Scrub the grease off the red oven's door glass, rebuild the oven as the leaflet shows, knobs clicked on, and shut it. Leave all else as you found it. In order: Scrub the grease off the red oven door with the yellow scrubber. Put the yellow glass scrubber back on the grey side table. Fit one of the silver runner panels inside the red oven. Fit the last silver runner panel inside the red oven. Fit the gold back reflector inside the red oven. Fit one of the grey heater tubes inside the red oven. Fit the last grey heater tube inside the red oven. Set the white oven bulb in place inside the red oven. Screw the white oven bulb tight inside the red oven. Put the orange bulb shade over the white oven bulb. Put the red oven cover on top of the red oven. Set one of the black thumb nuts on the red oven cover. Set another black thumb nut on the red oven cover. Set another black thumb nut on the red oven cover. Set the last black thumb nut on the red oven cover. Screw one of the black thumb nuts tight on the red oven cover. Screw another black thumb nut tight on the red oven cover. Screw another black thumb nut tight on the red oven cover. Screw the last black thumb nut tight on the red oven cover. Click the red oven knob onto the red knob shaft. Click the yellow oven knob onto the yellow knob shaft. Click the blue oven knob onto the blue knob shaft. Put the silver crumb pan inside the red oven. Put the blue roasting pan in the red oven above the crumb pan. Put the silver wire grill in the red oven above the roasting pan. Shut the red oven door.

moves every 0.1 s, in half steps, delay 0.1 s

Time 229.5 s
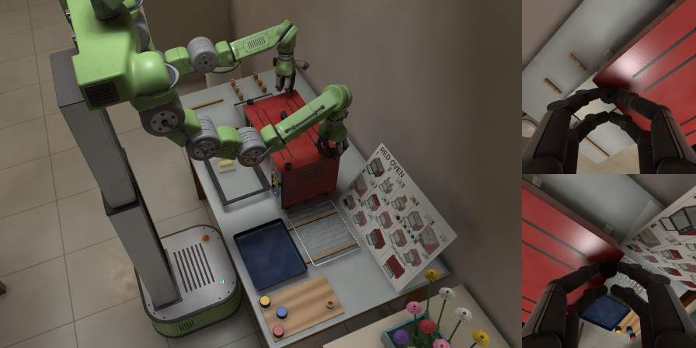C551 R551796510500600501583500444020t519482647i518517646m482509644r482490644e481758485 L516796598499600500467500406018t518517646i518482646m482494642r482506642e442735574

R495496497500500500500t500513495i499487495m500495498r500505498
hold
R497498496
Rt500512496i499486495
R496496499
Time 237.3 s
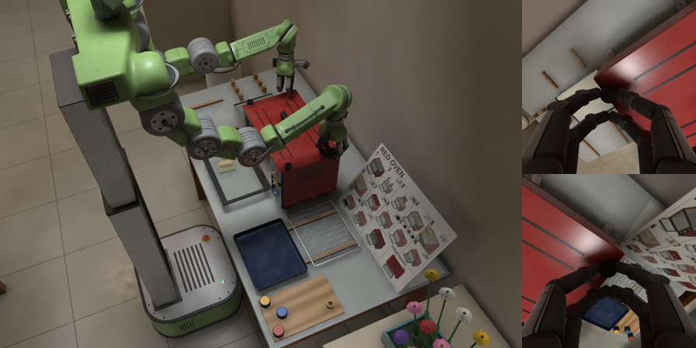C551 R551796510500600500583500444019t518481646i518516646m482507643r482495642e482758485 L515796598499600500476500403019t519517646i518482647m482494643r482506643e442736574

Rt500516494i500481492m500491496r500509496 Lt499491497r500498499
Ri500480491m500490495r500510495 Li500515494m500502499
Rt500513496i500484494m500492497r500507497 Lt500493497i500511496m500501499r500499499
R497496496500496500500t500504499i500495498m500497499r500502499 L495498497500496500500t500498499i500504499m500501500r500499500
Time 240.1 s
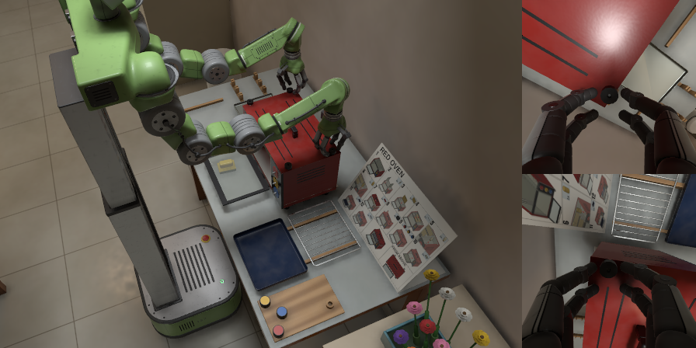C551 R551796517500600500421500438033t518476647i518524646m482524647r482476647e480747488 L522796601500600500415500553032t519524647i518475647m482476647r482523647e450750576

R489498484500386500500 L480498502500388500500
R493500483500388500500 L479500498500388500500
R495500483500388500500 L483498495500386500500
R500498482500388500500 L482498491500386502500
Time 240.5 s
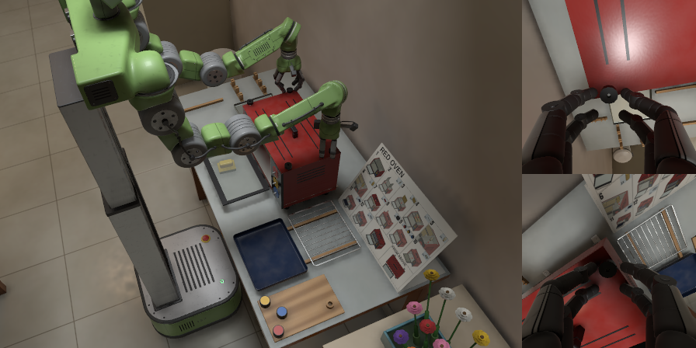C551 R549796513500600500493500400033t518476647i518524646m482524647r482476647e477745485 L518796601500600500404500473032t519524647i518475647m482476647r482523647e448753577

R503498483500394500500 L484498491500396502500
R500498490500432500500 L490500492500434500500
Re504486499 L495498497500476500500e502504500
hold
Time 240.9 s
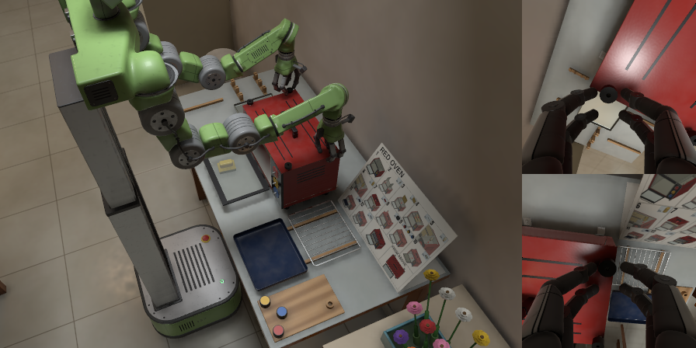C551 R549796511500600500551500414033t518476647i518524646m482524647r482476647e477742484 L516796600500600500437500423032t519524647i518475647m482476647r482523647e446755576

R498498500500500500500
hold
Rt500504500i500498500m500497500r500503500 L498498498t499497500i500503500m500503500r500497500
R498498498500504500500t500506500i500495500m500495500r500505500 L498498498500504500500t499495500i500505500m500505500r500495500
R498498498500506500500t500506500m500495500 L498498498500506500500t500495500i500505500m500505500r500495500
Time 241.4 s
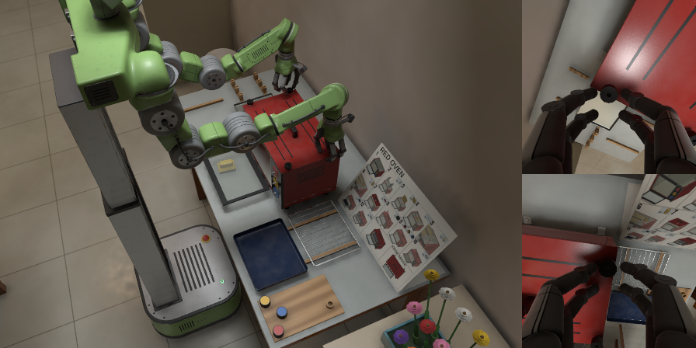C551 R549796511500600500552500414031t518477647i518524646m482523647r482477647e477741484 L516796600499600500437500423031t519523647i518476647m482477647r482523647e446756576

R498498500500508500500t500503500i500495500m500495500r500505500 L498498500500506500500t500495500i500506500m500505500r500495500
R496498501500514500500t500501499i500495500m500496500r500504500 L498498500500514500500t500499499i500502499m500502499r500498499
R495498505500554500500t500505498i500497499m500497499r500503499 L503498504500554500500t500493497i500510496m500510496r500491496
R494498513500596500500t500511496i500490496m500489496r500510496 L509498506500596498500t500487495i500519493m500517493r500483493
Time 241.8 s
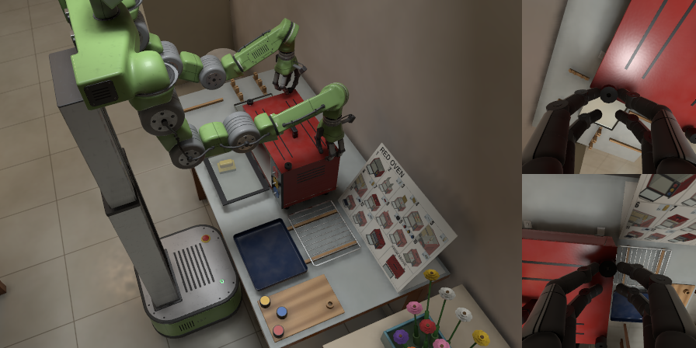C551 R549796511500600500546500411023t518480647i518518647m482517647r482483647e477741484 L516796600499600500432500427022t518518647i518480647m482482647r482517647e447755576

R497498517500616498500t500517494i500482492m500482492r500517492 L513496506500616498500t500485494i500524490m500520491r500480491
R501498516500622498500t500518493i500479491m500481491r500518492 L515496503500622500500m500513494r500486494
R505498513500622500500t501518493i500478490m500487494r500513494 L516496497500622500500t500484494i500523490m500511495r500489495
R509498513500622500500t501516494i500479491m500490496r500510496 L515496493500622498500
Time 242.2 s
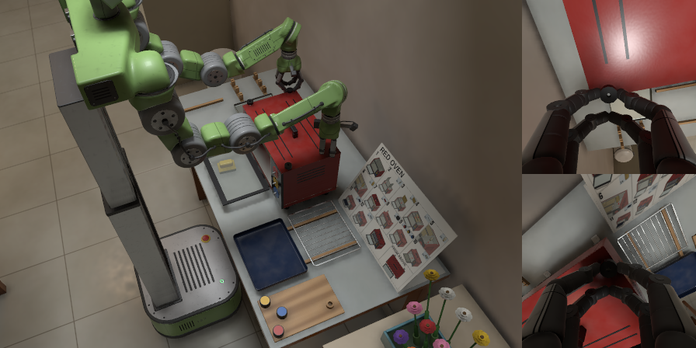C551 R549796515500600500470500405018t518483646i518517646m482506642r482494642e478745486 L519796601500600500400500496018t518517646i518482646m482494642r482506642e448752577

R512498510500622498500t501515494i500481492m500492497r500508497 L514496489500622498500m500510496
R513496506500622498500t500514495i500482493m500493497r500506498 L511496486500622500500t500485494i500522491r500491496
R515496501500622500500t500512496i500484494m500495498r500505498 L509496484500620500500t500486495i500520492m500508497r500492497
R516498499502622500500t500511496i500486495m500497499r500503499 L504496481500620500500t500487495i500519493m500506498r500494498
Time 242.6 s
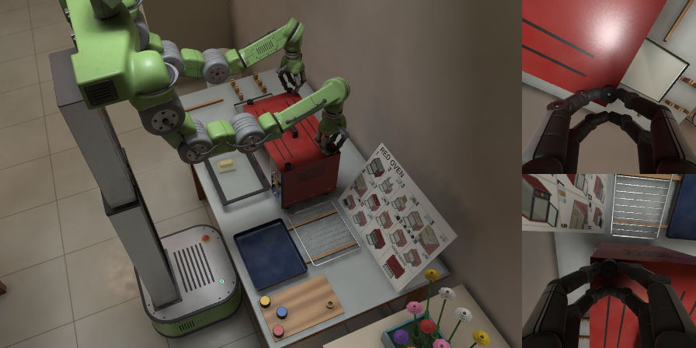C551 R552796517500600499407500464018t518483647i518517646m482506643r482494642e481746488 L523796600500600500434500576018t518517646i518482646m482494642r482506642e450749576

R515498495500620498500t500509497i500487496m500499500r500501500 L500496480500620498500t500488496i500517494m500505498r500495498
R515496491500620500500t500507497i500489496m500501500r500499500 L496498478500620498500t500489496i500515494m500503498r500496498
R512498487500620500500t500506498i500491497m500502500r500498501 L492498479500620500500t500490496i500513495m500502499r500498499
R509498484500622498500t501505498i500492498m500503501r500497501 L490498482500622500500t500491497i500511496m500501500r500499500
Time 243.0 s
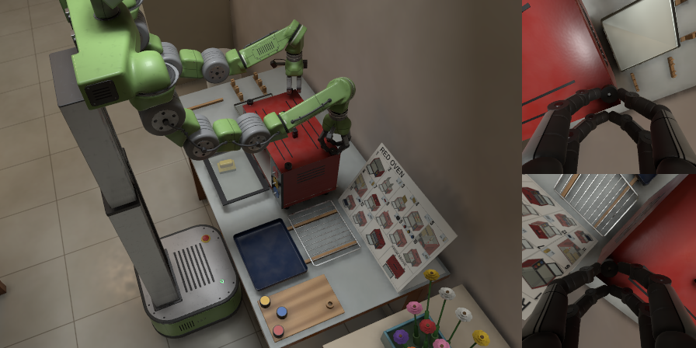C551 R555796517499600499413500549019t518483647i518519646m482507643r482493643e485747489 L524796596501600500517500599019t519517647i518483647m482494643r482506643e450748575

R507498482500622498500 L486498482500622500500t500492497i500510496m500500501r500501500
R502498481500620500500i500491497m500501500r500499500 L483496485500620500500
R500498480500620500500t500506498i500488496m500499500r500501500 L480498490500620500500i500509497m500499500
R496498480500622500500t500507498i500487496m500498499r500502499 L478498494500622500500
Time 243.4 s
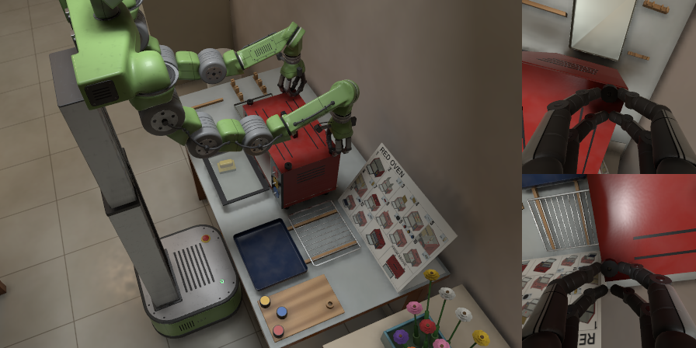C551 R557796514499600500484500599020t519483647i518519647m482509644r482490644e486749487 L522796593501600500587500549019t519518647i518482646m482493644r482507643e448747573

R492496481500622500500t500508497i500487495m500497499r500503499 L479498498500622500500i500510497m500500499
R488498482500622500500i500488496 L480498502500622502500t499491497i500511496m500502499r500498500
R485498485500620500500t500508497i500490496m500499500r500501500 L481498506500620500500t499490496i500512495m500503498r500497499
R483496487500620498500t500507497i500491497m500501500r500499500 L482498510500620500500i501513495m500504499
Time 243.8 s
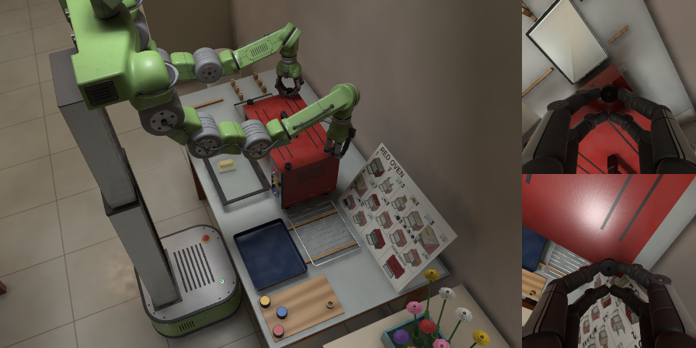C551 R556796510499600500567500574019t519483647i518518646m482507643r482492643e486752485 L518796593500600500593500462019t519517647i518482647m482492643r482507643e444745572

R480498492500622500500 L486496513500622500500m500503499
R481498496500622500500 L489496514500622500500
R480496500500620500500t500509497i500489496m500498499r500501499 L493496516500620500500m500502499
R482496501500614500500t500512496i500486495m500495498r500505498 L495498515500614500500
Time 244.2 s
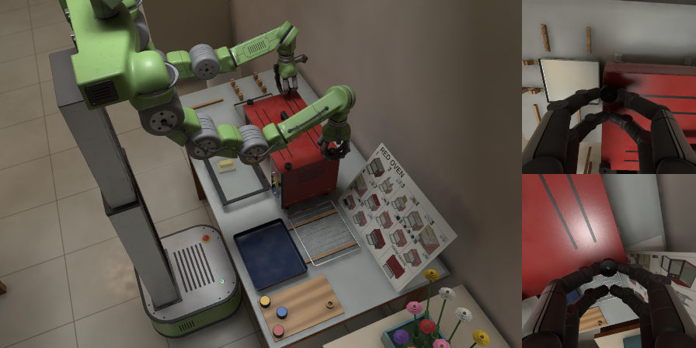C551 R553796509500600501600500495020t519482647i518517646m482508643r482492643e483756484 L515796596499600499529500404019t518517646i518482647m482493643r482507643e442741573

R488498502500572500500t500514495i500484493m500493497r500507497e498506502 L498496509500572500500e503464504
R494496499500526500500i500484494r500506498e505504503 L496496503502526498500e502472502
Rt500513495i500486494m500496498r500504498
Rt500512496i500487495m500497499r500503499 L498496498500500500500
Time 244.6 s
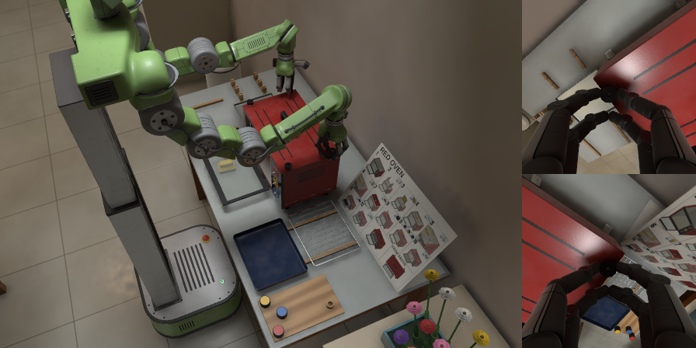C551 R551796510500600500583500444019t519482647i518517646m482506643r482494642e481758485 L515796598499600500475500403019t518517646i518482647m482493643r482507643e442736574

R498496498t500511496i500488496m500498500r500502500
Ri500489496m500499500r500501500
hold
Rt500510497i501490497m500500499r500500499
R498496498500498500500t500505499i500495499m500500499r500501500 L496496499500498500500t500495499i500507498m500501500r500499500
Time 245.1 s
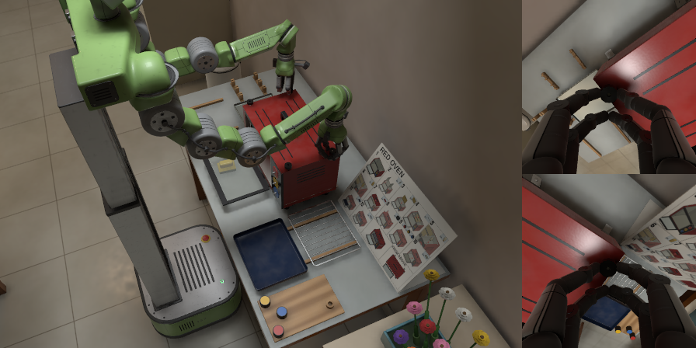C551 R551796510500600501583500444019t519482647i518517646m482507643r482493643e482759485 L515796598499600500475500403019t518517646i518482647m482493643r482507643e442736574

R497496496500494500500t500500499i500499500m500499500r500501500 L495496497500494500500t500501500i500501500m500501500r500499500
R501498496500468500500t500499500i500501500m500501501r500499501 L497498493500468498500i500499500m500499500r500501500
R509498494500426500500t500499499i500501499m500502500r500498500 L497498486500424498500t500501500i500499500m500498500r500502500
R511498496500394500500t500498500i500502500m500502500r500497500 L499498484500394500500t500502500i500498500m500497500r500503500
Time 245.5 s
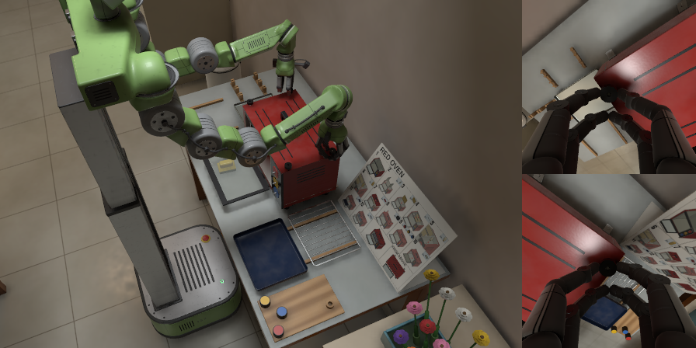C551 R551796509500600500588500453022t519480647i518518647m482507643r482492643e482758485 L515796598499600500485500401022t518519647i518480647m482493643r482507643e442736574

R514498497500384498500t500498500i500503500m500503500r500497500 L503498483500384502500t500503499i500498499m500497500r500503500
R515498501500382500500t500495500i500507500m500511502r500489502 L505498485500382500500t500506499i500495499m500489501r500511501
R513498506500382500500t500497499i500506500m500512502r500488502 L509500486500382500500t500504500i500497500m500488503r500512503
R512498508500382500500i500502500m500511502r500490502 L512500489500382500500m500489503r500511503
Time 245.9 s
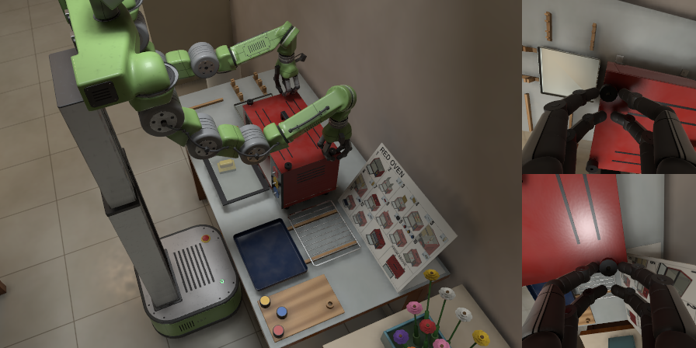C551 R555796509499600500595500532029t519477647i518522646m482512644r482488644e484755485 L516796594500600499562500421029t518522646i518478646m482488644r482512643e442740573

R509498513502382500500r500494501 L513498493500382500500
R505496515502382500500t500501500m500504501r500496501 L511498496500382500500m500497501r500504501
R501496516500384500500 L514498499500384500500m500498500
R497496517500382498500 L515498503500382500500
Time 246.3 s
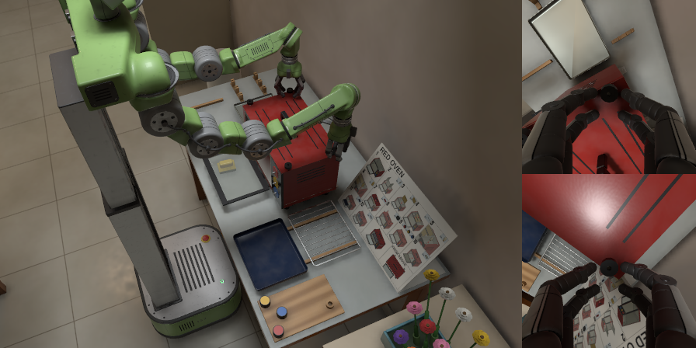C551 R557796511499600500537500593033t519475646i518524646m482522646r482478646e486751486 L519796593500600499600500496033t518524647i518476647m482477646r482522646e445744572

R495498517500384498500 L512498508500384500500
R491500516500382500500 L510498510500382500500
R488498513500384500500 L507498513500382500500
R484498511500382500500 L505498515500382500500
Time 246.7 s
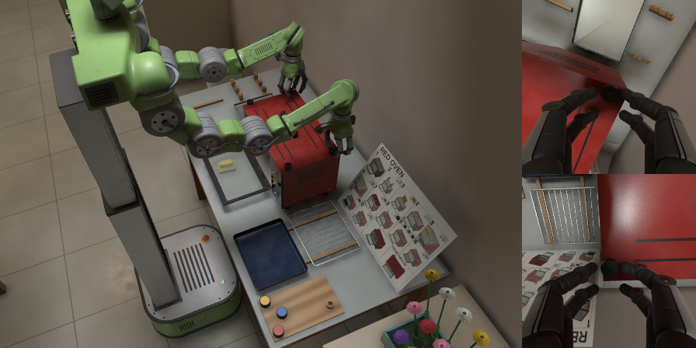C551 R557796515500600500453500588032t519476646i518524646m482523646r482476646e486749488 L523796594500600499568500574033t518525647i518476647m482476646r482524647e449745574

R482498510500382500500 L501498516500384500500
R481498506500382500500 L497498517500382500500
R480498500500384500500 L493498516500382500500
R479498498500382500500 L491496514500382500500
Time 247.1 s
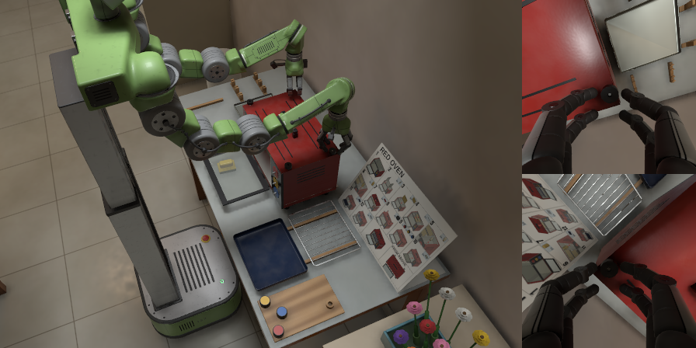C551 R554796517500600500402500522032t519476646i518524646m482523646r482476646e484749489 L524796598501600500487501599033t518524647i518476647m482476646r482524647e450747575

R480498494500382500500 L486498513500382500500
R482498489500382500500 L484498511500382500500
R485498487500382500500 L483498507500382500500
R487498486500382500500 L480498504500382502500
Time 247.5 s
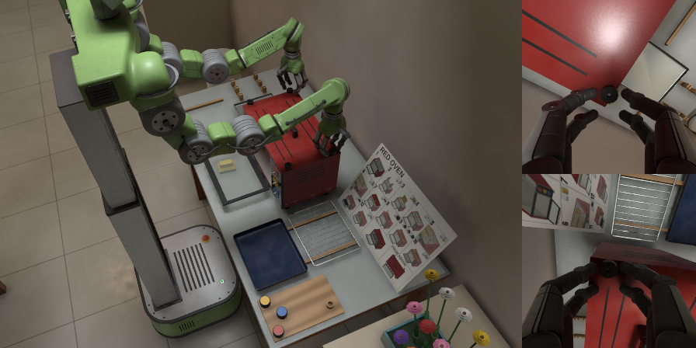C551 R551796516500600500420500440032t519476646i518524646m482523646r482476646e480748487 L522796601501600500416501554033t518524647i518476647m482476646r482524647e449750577

R491498483500382500500 L480498500500382502500
R494498481500384500500 L481498496500384500500
R499498482500384500500 L482498493500384500500
R499498486500408500500e499468494 L484500493500408500500e498508500
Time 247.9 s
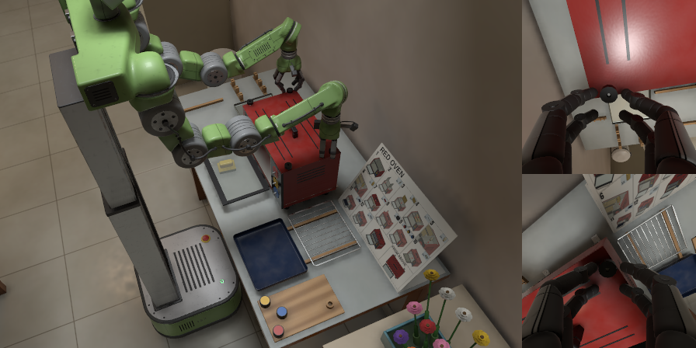C551 R549796513500600500494500400032t519476646i518524646m482523646r482476646e477746485 L518796601500600501404500471033t518524647i518476647m482476646r482524647e448754576

R498498492500454500500 L491498496500454500500
hold
hold
hold
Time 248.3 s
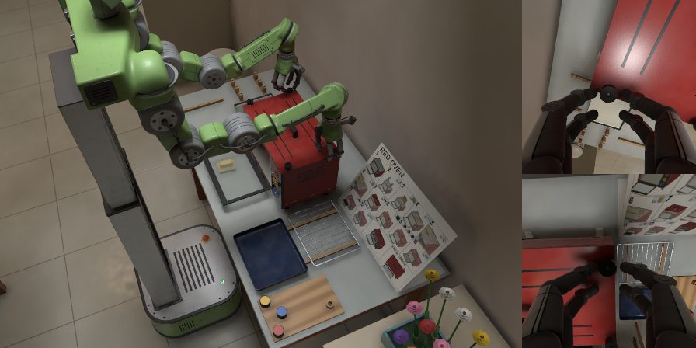C551 R549796511500600500536500407032t519476646i518524646m482523646r482476646e477742484 L517796600500600500425500434033t518524647i518476647m482476646r482524647e446755576

R498498500500504500500t500504500i500495500m500496500r500504500 L498498500500504500500t500495500i500506500m500504500r500495500
R498498500500506500500 L498498500500506500500
R498498500500506498500t500504500r500504500 L498498498500508500500t500495500i500506500m500504500r500495500
R496498501500514498500t500505500i500495500m500496500r500504500 L500498500500516500500t500495500i500505499m500504500r500495500
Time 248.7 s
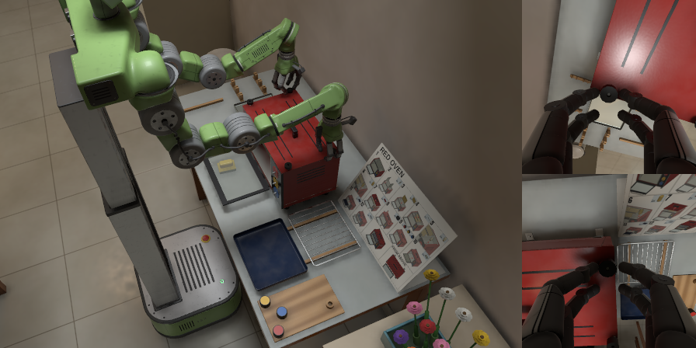C551 R549796512500600500534500406026t519479646i518521646m482521646r482479646e477742484 L517796600499600500423500436025t518521647i518479647m482479646r482521647e447755576

R495498507500552500500t500499500m500496500r500504500 L505498503500552500500i500501499m500504500
R496498513500594500500t500501500i500499500m500499500r500501500 L509498504500592500500t500497499i500506498m500504499r500496499
R501498516500614500500t500507498i500492497m500493498r500507498 L513498504500612498500t500492496i500515494m500511495r500489495
R503498516500618500500t500514495i500484493m500485494r500515494 L515498501500618498500t500486494i500524490m500518492r500481491
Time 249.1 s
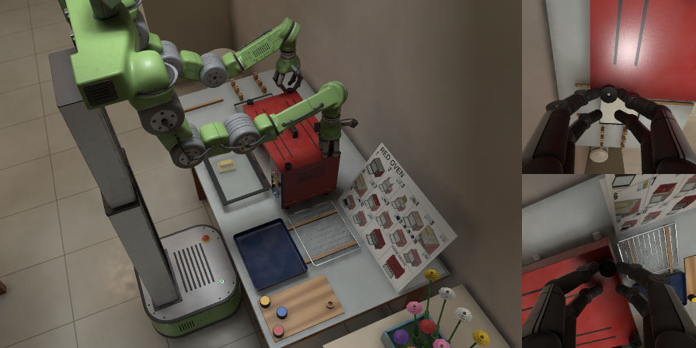C551 R549796513500600500497500400023t519479647i518518647m482517646r482483646e477744485 L518796601499600500405500468021t518518647i518480647m482483646r482516646e448753577

R505498513500618500500t500518493i500478490m500480491r500520491 L513498495500618500500t500485493i500524489m500517492r500482491
R507498513500618500500t500515493i500478490m500486493 L513496491500618500500t500483493i500524490m500512495r500488495
R508496511502618498500t500517494i500476490m500490496r500511496 L510496490500618498500m500510496r500490496
R512496508500618498500t500516494r500510496 L509496486500618498500
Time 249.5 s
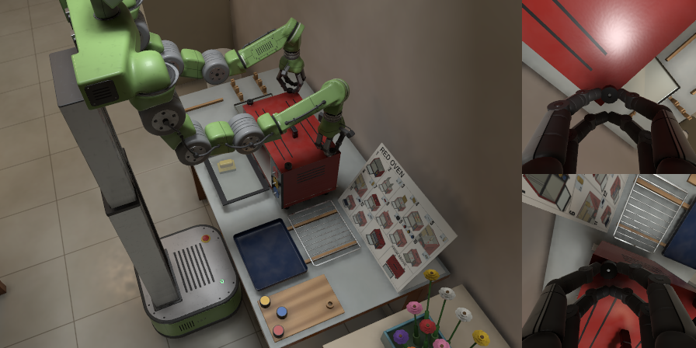C551 R551796516500600499422499437018t519483646i518517646m482506641r482494642e480746487 L522796601500600500414500552018t518517646i518483646m482493642r482505641e450750577

R513496504500616500500 L505496485500616500500t500484494r500491496
R515496501500616500500t500515494i500477491m500491496r500509496 L503496483500618500500i500522491m500509496
R516496497500618500500t500513495i500480492m500494497r500506497 L500496482500618500500t500485494i500521492m500508497r500492497
R515496493500618498500t500511496i500481493m500495498r500504498 L496496480500618500500t500486494i500519492m500506497r500494497
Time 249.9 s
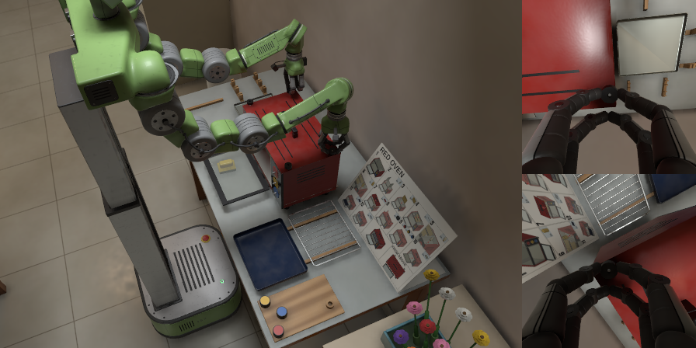C551 R554796517499600499402500518018t519484646i518517646m482506642r482494642e483747488 L524796598500600500484500599018t518518646i518483646m482493642r482505642e451748575

R512496489500618498500t500509497i500483494m500497499r500503499 L492498481500618500500t500487495i500518493m500505498r500495498
R512496487500616498500i500484494m500498499r500502499 L489498484500616500500t500488495i500516494m500504498r500496498
R509498484500616498500t500508497i500485495m500499500r500501500 L485496487500616500500t500488496m500503499r500497499
R506498480500618498500i500487495m500501500r500500499 L484498489500618500500t500489496i500515495r500498499
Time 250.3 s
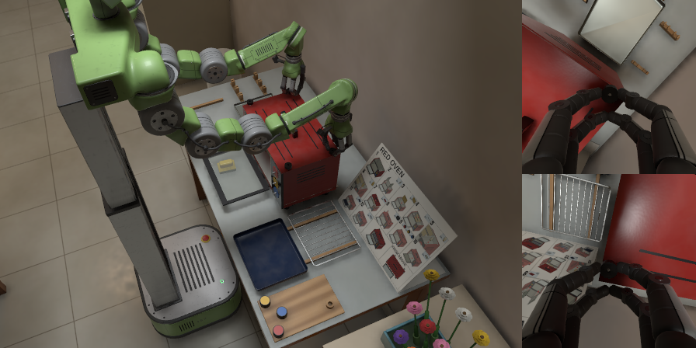C551 R556796515499600499450500587019t519483647i518518647m482506643r482494643e486748488 L523796594500600500565500576019t519518647i518483647m482493642r482505642e449747573

R502496479500618498500t500507497r500499500 L482498491500618500500i500514495m500503499
R500498480500618498500i500488496m500501500 L481496496500618500500m500502499r500498499
R496498480500618500500t499508497i500487495m500499500r500501500 L482498500500616500500t499489496i501513495r500499499
R490496480500618500500t500511496i500483494m500496499r500504499 L482498501500616500500t499490496i501512495m500501499
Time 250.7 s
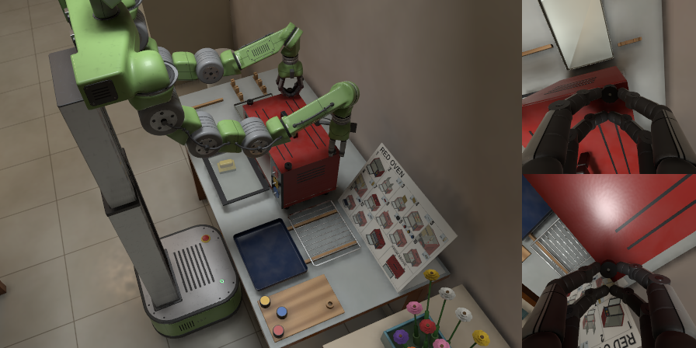C551 R557796512499600500534501594020t519482647i518518647m482508643r482492643e486750487 L519796593500600500600500500019t519518647i518483647m482493643r482506643e445746572

R485498485500618500500i500484494 L483496505500618500500i501513495
R483498487500618498500 L483496509500618500500i501514495m500501500
R480496492500618498500 L486498511500618500500t499489496i501517494m500503499r500497499
R479498496500618500500i500485494 L488498511500620500500t499488495i501517493m500505498r500495498
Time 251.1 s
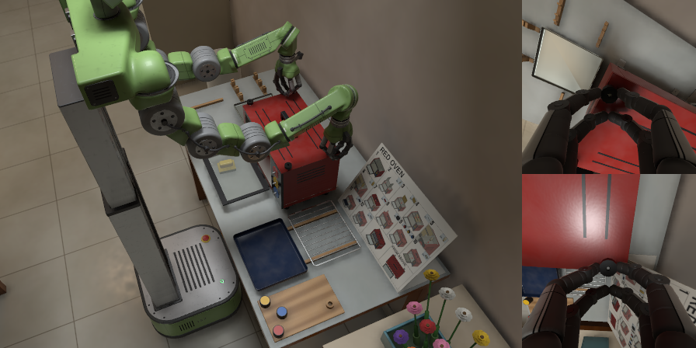C551 R555796509500600500593500536019t518482647i518517646m482507643r482493643e484754485 L517796595500600500566500425019t519518646i518483647m482492643r482506642e443743573

R478498500500618500500 L488498511500618500500i501516494r500496498
R480496504500612500500i500486495m500498499r500502499 L492498512500612500500t499489496i501516494m500503499r500497499
R489498508502570500500 L498498509500572500500i502517494
R497500505500528500500 L501500504i502519493
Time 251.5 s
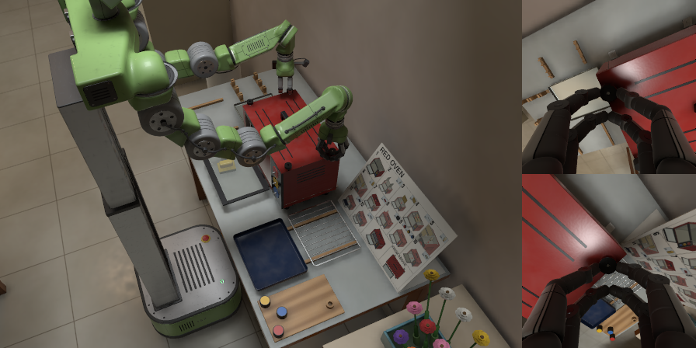C551 R551796509500600500589500454019t518482647i518517646m482507643r482493643e482757484 L515796597500600500487500401020t520517646i518480648m482493643r482506642e442739574

R498498500t501510496i499487495m500499499r500501499 Li502519493
Rt501509497e502500502 Lt499490496i502518493e504478501
Ri499487496 Li502517494
Rt501510496i499486494m500498499r500502499 Li502517494
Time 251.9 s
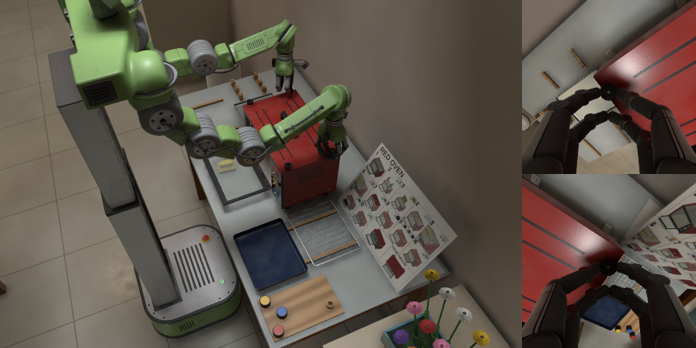C551 R551796509500600500583500444019t518482647i518517647m482507643r482493643e481758485 L515796598499600500476500403020t519517646i518481647m482493643r482506643e442737574

Rt501511496i499485494m500497499r500503499 Li502517494r500498499
Rt501508497i499488496m500498499r500502499 Lt500493497i502513495m500502499
Rt500503499i500496499m500499500r500501500 L500498498t500498499i501505499m500501500r500499500
R498496500t500499500i500501500m500501500r500499500 L500498498500500500500t500501500i500499500m500499500r500501500
Rt500499500i500501500m500502500r500498500 Lt500501500i500499500
R498498498t500498500i500502500m500502500r500498500 Lt500501500i500498500m500498500r500502500
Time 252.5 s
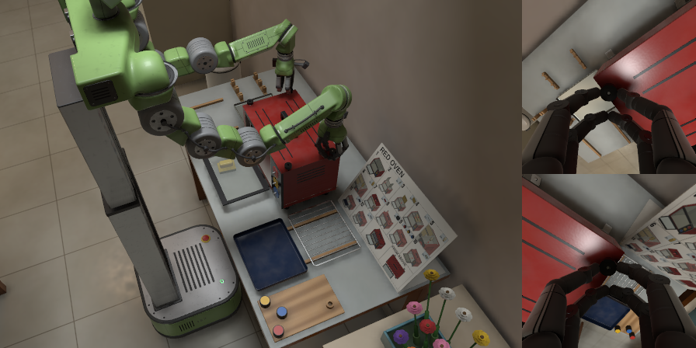C551 R551796509500600500583500444021t517481647i518518647m482507643r482493643e481758485 L515796598499600500475500403022t518518646i518480648m482492643r482506643e442736574

Rt500498500i500502500m500503500r500497500 Lt500502500i500498500m500497500r500503500
Rt501495500i500506500m500509501r500491501 Lt500506500i500495499m500491501r500509501
Rt501495500i500506500m500512503r500488503 Lt500506500m500488502r500513502
Rt501497500m500512503r500488503 Lt500503500i500497499m500489503r500513503
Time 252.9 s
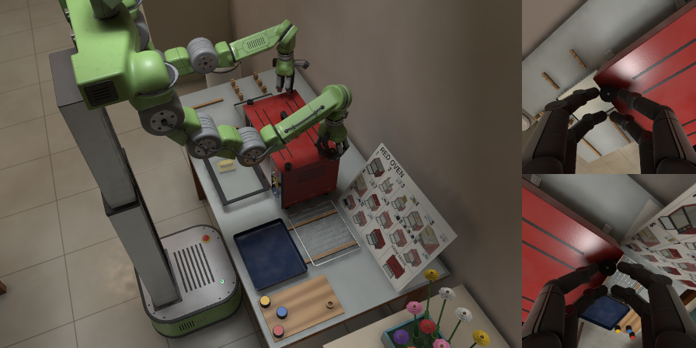C551 R551796509500600500583500444027t517477647i518521647m482511643r482489643e481758485 L515796598499600500475500403028t518521646i518477647m482488643r482510643e442736574

Rt500500499m500508502r500491502 Lt500501500i500499500m500492502r500509502
Rm500505501r500495501 Lr500506502
Rr500497501 Lm500497501
R498494498500498500500 L498496498500498500500
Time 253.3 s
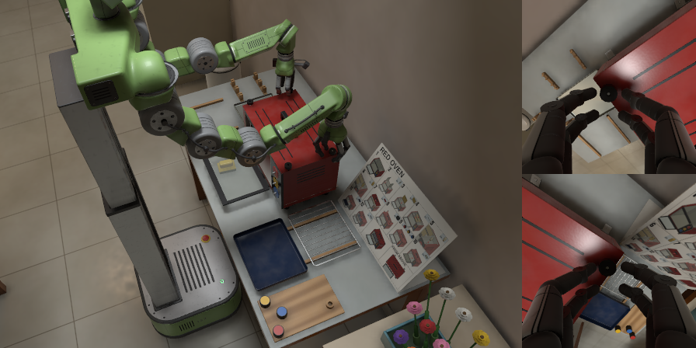C551 R551796509500600500583500444034t518475646i518525647m482523646r482477646e481758485 L515796598499600500475500403034t518525646i518474647m482477646r482523646e442736574

R498486500500488500500 L498486498500490500500
R498478502500474500500 L500478498500476500500
R499478504500450500500 L502478500500450500500
R501482504500428500500 L504484497500426500500
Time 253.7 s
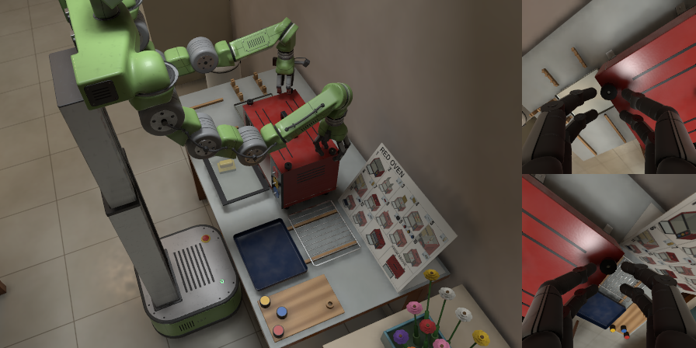C551 R551794510500600500588500452034t518475646i518525647m482524646r482475647e482757485 L516793598499600500484500401034t518525646i518474647m482475647r482525647e442735574

R503486506500406500500 L507486497500404500500
R503488507500390500500 L509488496500390500500
R504488509500384500500 L509490496500384500500
R506488509500382500500 L507490497500384500500
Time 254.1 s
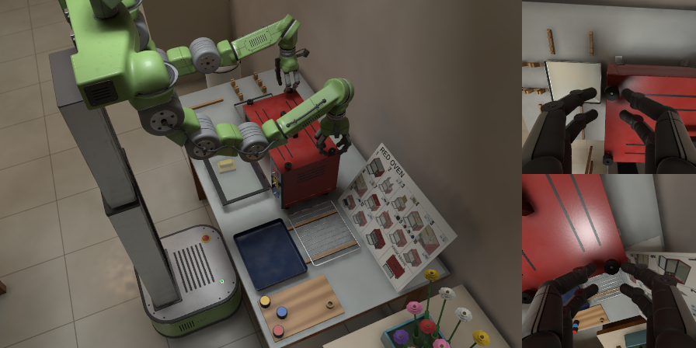C551 R552791511500600500599500515034t518475646i518525647m482524646r482475647e483753486 L517790597499600499548500412034t518525646i518474647m482475647r482525647e444736574

R503488507500382500500 L507488495500384500500
R503488507500382500500 L509488494502382500500
R503488507500384500500 L509490494500382500500
R505488507500382500500 L509488496500382500500
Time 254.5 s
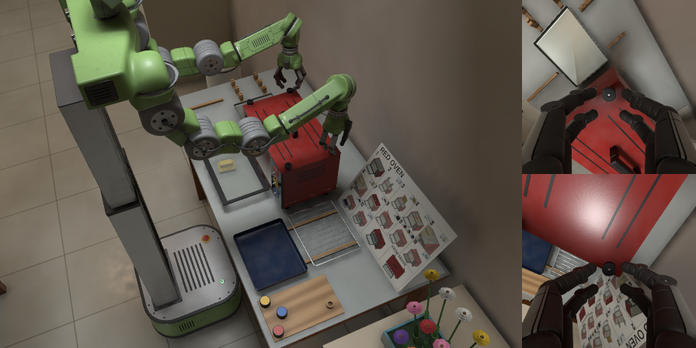C551 R554789513500600500552500585034t518475646i518525647m482524646r482475647e485749487 L520788596500600499598500479034t518525646i518474647m482475647r482525647e447739574

R504488509500384500500 L507488497500384500500
R504488509500388500500 L507490497500388500500
R503490507500400500500 L507490495500400500500
R503490506500418500500 L505492495500418500500
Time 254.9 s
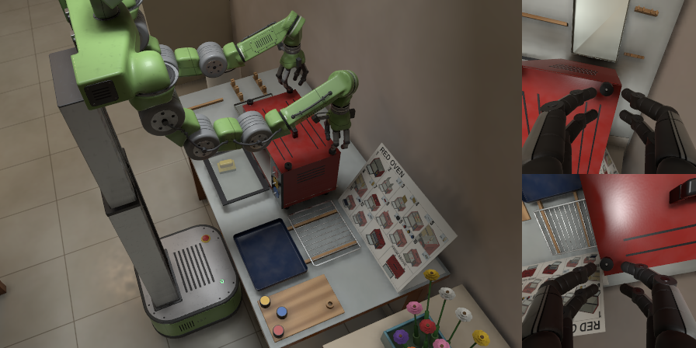C551 R555787515499600500470500595034t518475646i518525647m482524646r482475647e486744488 L522786596500600499580500561034t518525646i518474647m482475647r482525647e449741574

R501492504500440500500 L502492498500440500500
R498494502500462500500 L500494498500462500500
R496498501500482498500 L498496500500482500500
R496498499502494498500 L498498500500494500500
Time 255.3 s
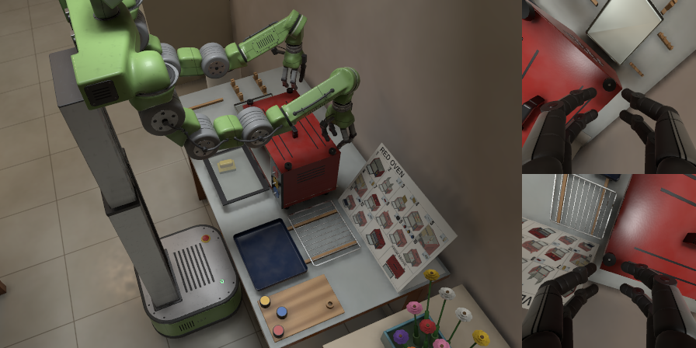C551 R556786516499600499430500571034t518475646i518525647m482524646r482475647e487741489 L524785595500600500543500590034t518525646i518474647m482475647r482525647e451742574

hold
Re504484501
hold
hold
